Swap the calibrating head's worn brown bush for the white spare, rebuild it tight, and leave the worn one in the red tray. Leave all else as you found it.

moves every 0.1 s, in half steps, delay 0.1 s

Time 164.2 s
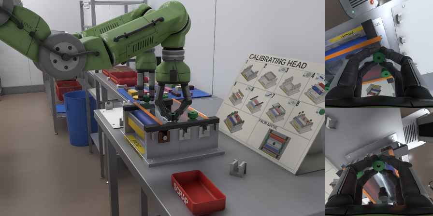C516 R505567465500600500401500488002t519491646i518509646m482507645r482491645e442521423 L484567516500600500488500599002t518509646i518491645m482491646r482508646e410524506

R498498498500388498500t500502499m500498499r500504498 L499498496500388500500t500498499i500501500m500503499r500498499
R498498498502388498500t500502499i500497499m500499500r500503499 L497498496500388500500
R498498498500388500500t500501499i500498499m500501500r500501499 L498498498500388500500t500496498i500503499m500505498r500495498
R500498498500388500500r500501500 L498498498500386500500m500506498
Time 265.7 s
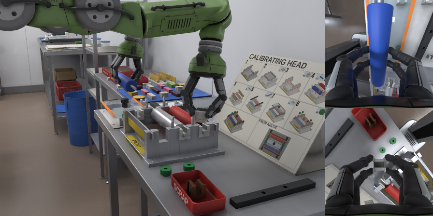C516 R522561450486596477408496538024t518481646i518521646m482521646r482480646e461498430 L461561558481598492590521537036t518526646i518474646m482474646r482526645e410503519

R447496522494548509500 Li499549470m499549470r499452472
R447498522492548512500 Li499549470m499549470r499452471
R447498522490548512500 Li499549470m499549470r499452471
R449500521486546513500 Li499549470m499549470r499452472
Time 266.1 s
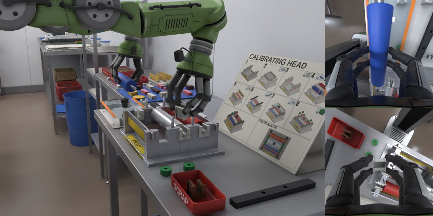C516 R510560455471594479428493569024t518481646i518521646m482521646r482480646e460497431 L461561558481598492590521537036t518526646i518474646m482474646r482526645e410503519

R451506521484546513500 Li499549470m499549470r498452472
R455516522484544511500 Li498549469m498549470r498452471
R463524521485540509500 Li498549470m498549470r498452471
R478530514491526506500 Li498549470m498549470r498452471
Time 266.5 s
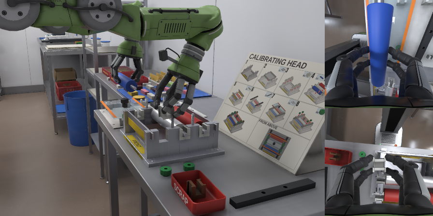C516 R500563461457588480456498590024t518481646i518521646m482521646r482480646e461497433 L461561558481598492590521537036t518526646i518474646m482474646r482526645e410503519

R493532507e512516508 Lt501466484i498549470m498549470r498452471
R500522500 Li498549470m498549470r498452471
R498510498 Lt500466484i498549470m498549470r498452471
R498502498t500513495i500482494m500485495r500515495 Li498549470m498549470r498452471
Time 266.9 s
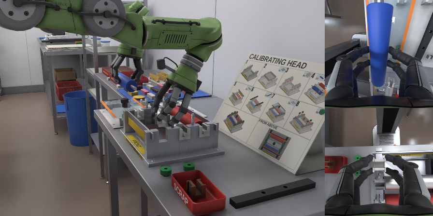C516 R499568463454587481463500593024t518481646i518521646m482521646r482480646e462501434 L461561558481598492590521537036t519526646i518474646m482474646r482526645e410503519

R498500498t500511496i500485495m500488496r500512496 Li498549470m498549470r498452471
Li498549470m498549470r498452471
Li498549470m498549470r498452471
Rm500487496 Li498549470m498549470r498452471
R499502496504498489500e484504491 Li498549470m498549470r498452471
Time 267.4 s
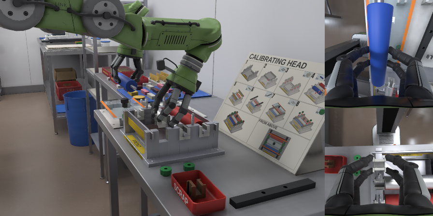C516 R499569463454587482463500593024t518481646i518522646m482521646r482480646e462501434 L461561558481598492590521537036t519526646i518474646m482474646r482526645e410503519

R497506494509496480500 Li498549470m498549470r498452471
R495508495507498484500 Li498549470m498549470r498452471
R495508495503500493500 Li498549470m498549470r498452471
R493508495 Li498549470m498549470r498452471
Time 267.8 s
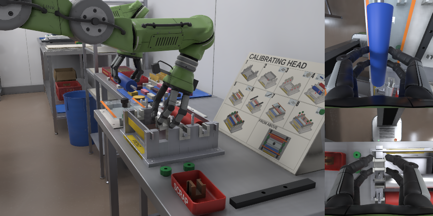C516 R499570462463592485461500592024t518481646i518522646m482521646r482480646e456504431 L461561558481598492590521537036t519526646i518474646m482474646r482526645e410503519

R491508495499500504500 Li498549470m498549470r498452471
R498506498494500513500 Li498549470m498549470r498452471
R504506499491500520500t500512496i500483495m500486496r500513496 Li498549470m498549470r498452471
R502504500494500513500t500513495i500481494m500484495r500515495 Li498549470m498549470r498452471
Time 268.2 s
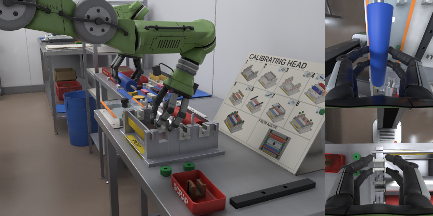C516 R498572462457589482461500592024t518481646i518522646m482521646r482480646e458504432 L461561558481598492590521537036t519526646i518474646m482474646r482526645e410503519

R500500498499500504500t500512496i500483495m500486496r500513496 Li498549470m498549470r498452471
Rt500511496i500484495m500487496r500512496 Li498549470m498549470r498452471
R495496497 Li498549470m498549470r498452471
R498500498 Li498549470m498549470r498452471
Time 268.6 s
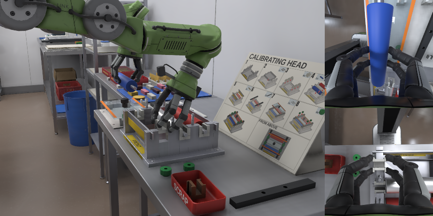C516 R498573462454587481461500592025t518481646i518522647m482522646r482480646e462502435 L461561558481598492590521537036t519526646i518474646m482474646r482526645e410503519

R498516498 Li498549470m498549470r498452471
R500530498t500513495i500482493m500485495r500514495 Li498549470m498549470r498452471
R500530498t500512496i500483494m500486496r500513496 Li498549470m498549470r498452471
R498522498t500513495i500481493m500484495r500515495 Li498549470m498549470r498452471
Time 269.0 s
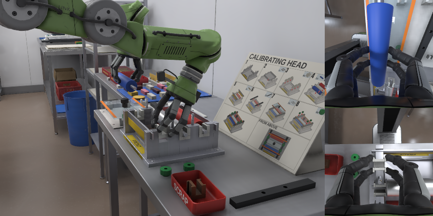C516 R499577462454586480461500592024t518481646i518522647m482521646r482480646e463505435 L461561558481598492590521537036t519526646i518474646m482474646r482526645e410503519

R497514496t500512496i500483494m500486496r500513496 Li498549470m498549470r498452471
R497508496t500511496i500484495m500487496r500512496 Li498549470m498549470r498452471
Li498549470m498549470r498452471
Rt500512495i500483494 Li498549470m498549470r498452471
